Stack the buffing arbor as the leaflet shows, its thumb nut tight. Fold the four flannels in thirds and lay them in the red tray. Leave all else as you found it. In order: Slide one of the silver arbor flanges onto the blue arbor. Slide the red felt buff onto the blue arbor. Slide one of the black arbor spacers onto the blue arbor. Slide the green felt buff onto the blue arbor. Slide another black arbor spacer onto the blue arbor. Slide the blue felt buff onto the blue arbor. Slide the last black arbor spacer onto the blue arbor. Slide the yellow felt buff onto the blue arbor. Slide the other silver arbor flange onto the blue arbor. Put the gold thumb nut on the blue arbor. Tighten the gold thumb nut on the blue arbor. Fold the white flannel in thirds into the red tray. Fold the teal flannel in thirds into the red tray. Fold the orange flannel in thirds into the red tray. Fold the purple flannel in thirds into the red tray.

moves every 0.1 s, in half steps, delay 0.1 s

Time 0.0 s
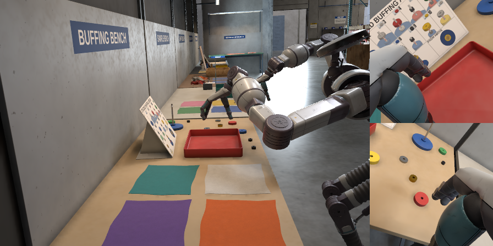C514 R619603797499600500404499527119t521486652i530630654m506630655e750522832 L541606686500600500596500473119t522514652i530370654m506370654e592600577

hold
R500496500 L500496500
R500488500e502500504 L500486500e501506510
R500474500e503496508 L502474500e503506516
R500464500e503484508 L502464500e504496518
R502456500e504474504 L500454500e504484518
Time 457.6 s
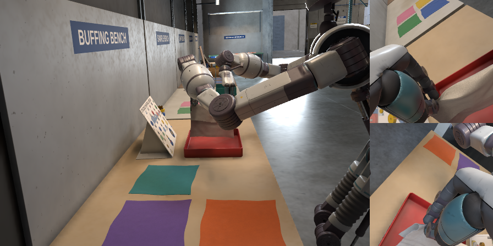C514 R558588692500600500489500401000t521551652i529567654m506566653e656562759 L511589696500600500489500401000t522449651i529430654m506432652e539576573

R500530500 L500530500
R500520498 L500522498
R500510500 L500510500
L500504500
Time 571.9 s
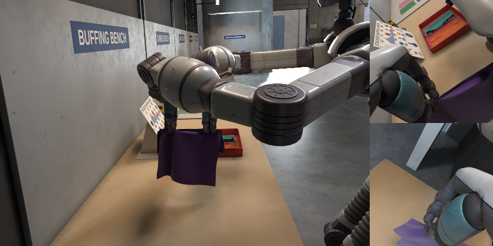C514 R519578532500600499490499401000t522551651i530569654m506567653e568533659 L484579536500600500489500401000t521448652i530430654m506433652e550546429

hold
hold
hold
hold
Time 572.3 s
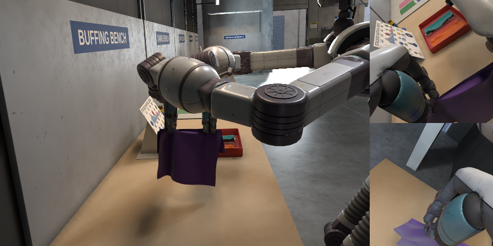C514 R519578532500600499490499401000t522551651i530569654m506567653e568533659 L484579536500600500489500401000t521448652i530430654m506433652e550546429

hold
hold
R503500508 L503500508
R508500519 L506500519
R513500533e515494531 L511500533
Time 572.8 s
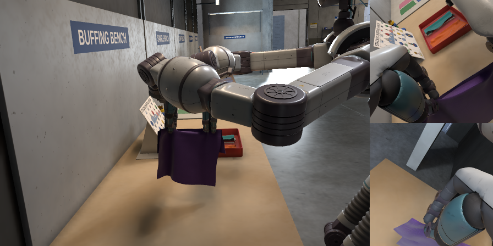C514 R520578534500600499490500401000t522551651i530569654m506567653e569534661 L484579537500600500489500401000t521448652i530430654m506433652e550546430

R518498544 L516498544
R520498554 L522498554
R523500558 L523498560
R525500562 L525500562e480500528
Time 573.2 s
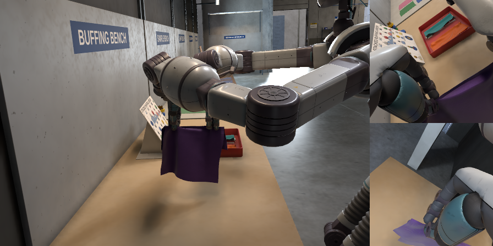C514 R523578543500600499490499401000t522551651i530569654m506567653e573533668 L488579546500600500489500401000t521448652i530430654m506433652e547547433

R525500562 L525500562
R523498562e540496552 L525498560
R525500560 L525500562
R523498560 L523498560
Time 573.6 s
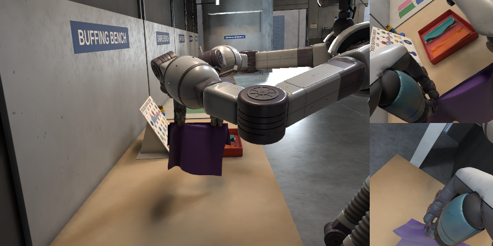C514 R529577557500600499489499401000t522551651i530569654m506567653e583534682 L494578561500600500489500401000t521448652i530430654m506433652e542548441

R525502560 L525502562
R523500562 L523500562
R525500562e544496546 L525498562
R525498562 L525498562e479500538
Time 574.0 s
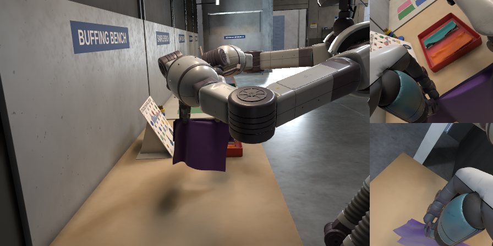C514 R534578570500600499490499401000t522551651i530569654m506567653e592535692 L499578573500600500489500401000t521448652i530430654m506433652e538550449

R525498562 L525498560e479498540
R523498560 L523498560e480498542
R523502562 L523502560
R519500562 L521500564
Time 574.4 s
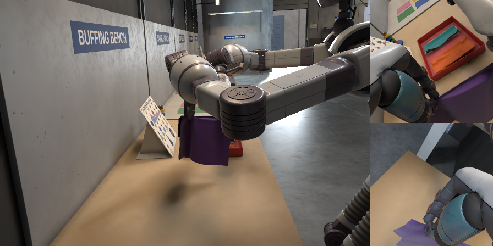C514 R539577583500600499490499401000t522551651i530569654m506567653e603534700 L504578586500600500489500401000t521448652i530430654m506433652e534550457

R519500564 L519500564
R515500563 L515500563
R513500565 L513500563
R511500565e550496530 L513500565
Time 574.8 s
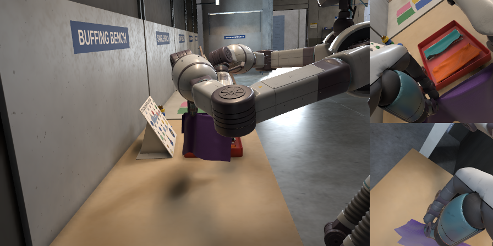C514 R542578594500600499490499401000t522551651i530569654m506567653e611535706 L507578598501600500489500401000t521448652i530430654m506433652e531551466

R509500565e548492528 L508500567e481494557
R509500565 L506500567
R509502565 L507500565
R506500567 L507500565
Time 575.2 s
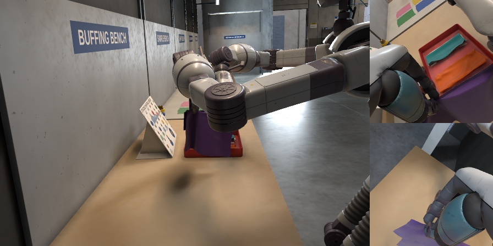C514 R545578609500600499490499401000t522551651i530569654m506567653e624535713 L509578613501600500489500401000t521448652i530430654m506433652e526550481

R506500567 L507500565
R507500565e543494518 L509500565
R507502565e543492518 L508500567
R507500565 L506500567
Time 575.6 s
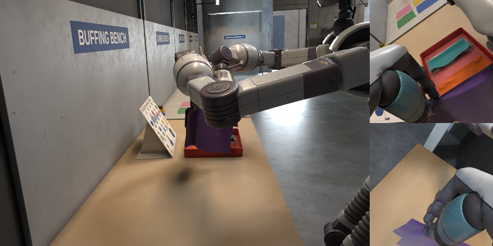C514 R546578623500600499490499401000t522551651i530569654m506567653e633535717 L510578627501600500489500401000t521448652i530430654m506433652e524550494

R506502567 L507502565
R507500565 L507498565e497488558
R509502565 L507500565
R507500565 L507500565
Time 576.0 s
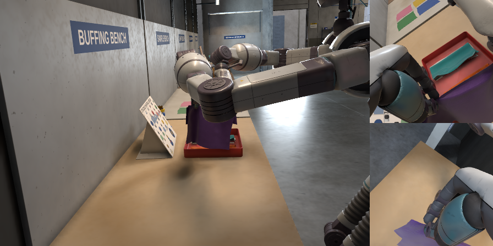C514 R547578637500600499490499401000t522551651i530569654m506567653e642535720 L512578640501600500489500401000t521448652i530430654m506433652e524548506

R507502565 L509502565
R506500567 L506500567
R506500567e531492509 L506500567
R509502565502500498500e529490509 L507500565
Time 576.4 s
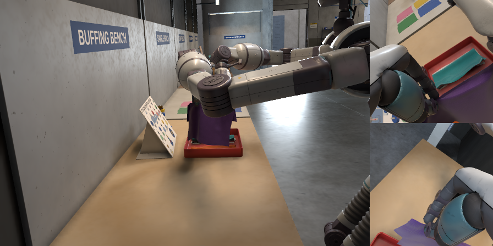C514 R549578649500600499490499401000t522551651i530569654m506567653e647535721 L513579652501600500489500401000t521448652i530430654m506433652e524548516

R507500565e528492506 L507500565
R507500565 L507500565
R507500565 L507500565
R509510563 L509510565e513492561
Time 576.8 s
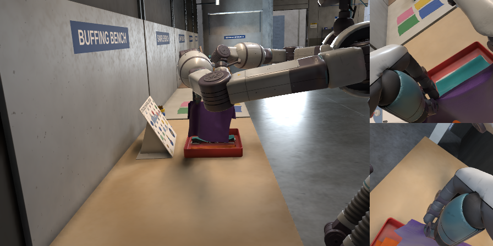C514 R550578662500600500490500401000t522551651i530569654m506567653e653533722 L514578666501600500489500401000t521448652i530430654m506433652e526547530

R507516561 L507516561
R504528549 L504526547
R501534530 L503534530502500502500
R501532512 L501532512
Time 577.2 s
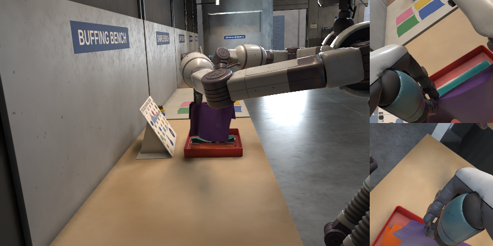C514 R551583675500600500490500401000t522551651i530569654m506567653e657535723 L516584678501600500489500401000t521448652i530430654m506433652e530547543

R500524502 L500524502
R500514498 L500514498
L500506500
hold
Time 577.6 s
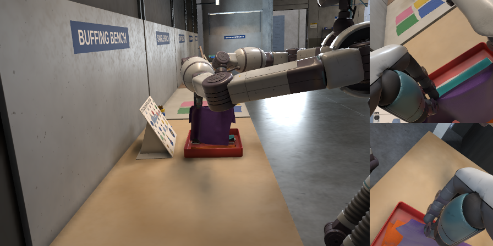C514 R551587675500600500490500401000t522551651i530569654m506567653e658536723 L516587678500600501489501401000t521448652i530430654m506433652e530549543

hold
hold
hold
hold
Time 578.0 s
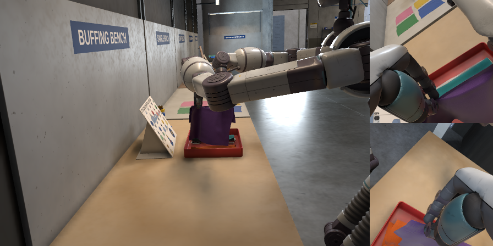C514 R551587675500600500490500401000t522551651i530569654m506567653e658536723 L516587678500600501489501401000t521448652i530430654m506433652e530549543

hold
hold
hold
hold
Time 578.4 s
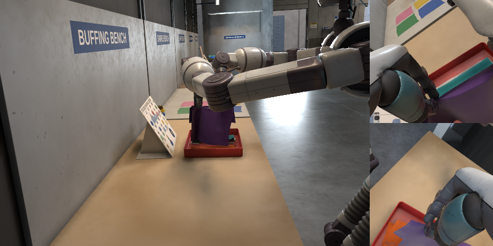C514 R551587675500600500490500401000t522551651i530569654m506567653e658536723 L516587678500600501489501401000t521448652i530430654m506433652e530549543

hold
L500500500498500500500
hold
hold
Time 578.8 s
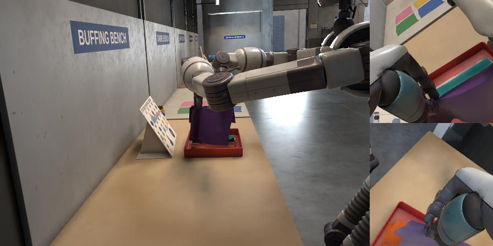C514 R551587675500600500490500401000t522551651i530569654m506567653e658536723 L516587678500600500489500401000t521448652i530430654m506433652e530549543

L500500500
hold
hold
hold
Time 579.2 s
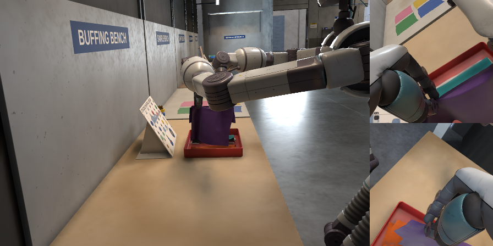C514 R551587675500600500490500401000t522551651i530569654m506567653e658536723 L516587678500600500489500401000t521448652i530430654m506433652e530549543

hold
hold
hold
hold
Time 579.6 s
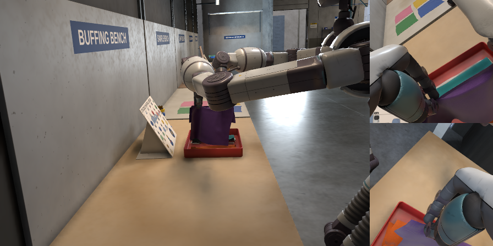C514 R551587675500600500490500401000t522551651i530569654m506567653e658536723 L516587678500600500489500401000t521448652i530430654m506433652e530549543

hold
hold
hold
hold
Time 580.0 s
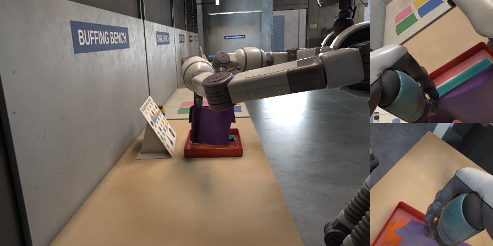C514 R551587675500600500490500401000t522551651i530569654m506567653e658536723 L516587678500600500489500401000t521448652i530430654m506433652e530549543

hold
hold
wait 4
R502500502 L500502502
R502498504 L502504504
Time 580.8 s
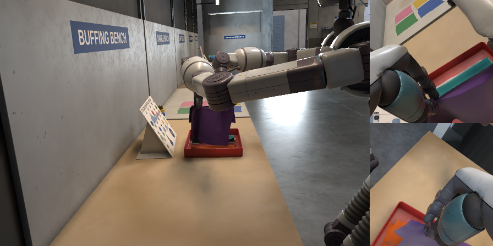C514 R551587675500600500490500401000t522551652i530569654m506567653e658536723 L516587678500600500489500401000t521448652i530430654m506433652e530549543

R501498506 L504508504
R501498506 L503508506
R501498506 L501508506
R501496506e508490503 L501508506
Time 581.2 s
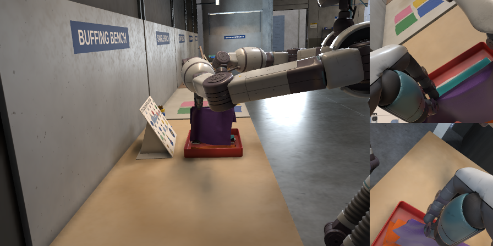C514 R552586676500600500490500401000t522551651i530569654m506567653e658536723 L517589680500600500489500401000t521448652i530430654m506433652e531550544

R501496506 L501510506
R501498506 L503510506
R501498506 L503506506
hold
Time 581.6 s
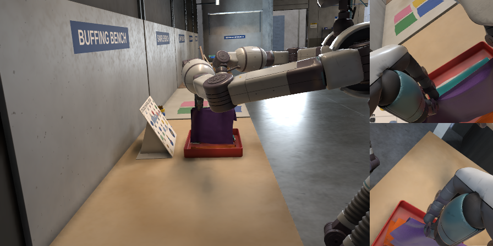C514 R552586677500600500490500401000t522551651i530569654m506567653e659535723 L517591681500600500489500401000t521448652i530430654m506433652e531551545

R502500502 L502504502
hold
hold
hold
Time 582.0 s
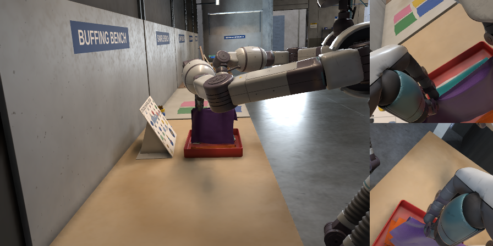C514 R552586678500600500490500401000t522551651i530569654m506567653e659535723 L517591681500600500489500401000t521448652i530430654m506433652e531551546

hold
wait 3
R500502498 L498504498
R500506496 L498508498
R501512494 L498514496
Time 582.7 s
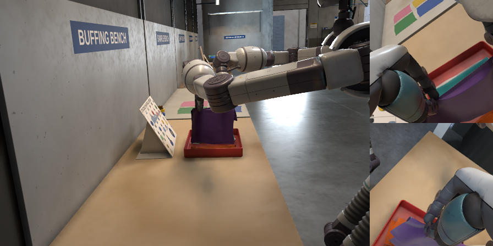C514 R552586677500600500490500401000t522551651i530569654m506567653e659535723 L517592681500600500489500401000t521448652i530430654m506433652e531552545

R499516492 L501516494
R499518488 L499520490e497506486
R499518484 L497522488
R500518482 L497520484
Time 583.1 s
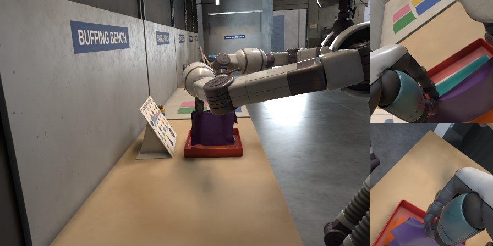C514 R552590675500600500490500401000t522551651i530569654m506567653e659536723 L517596679500600500489500401000t521448652i530430654m506433652e531553543

R500520482 L500520482
R498518482 L498518480
R498518482 L498516480
R498518482 L498516480
